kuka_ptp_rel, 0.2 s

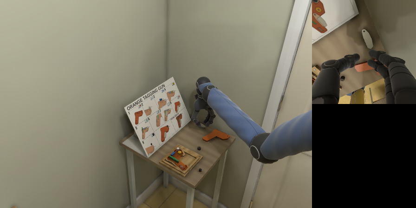R joints 18 26 43 65 5 -97 87, 568 -907 65, -8 -2 -100, -77 -63 7, 22, tips 0 -23 176, 15 21 177, -15 21 177. Torso joints 931. Base. Camera 372 378 1056, 30 -78 -56, -94 -35 -1

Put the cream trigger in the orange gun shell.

PTP_REL {A1 0.52, A2 1.06, A3 -0.17, A4 -1.93, A5 0.49, A6 1.18, A7 0.24}
GRIP(25.7)
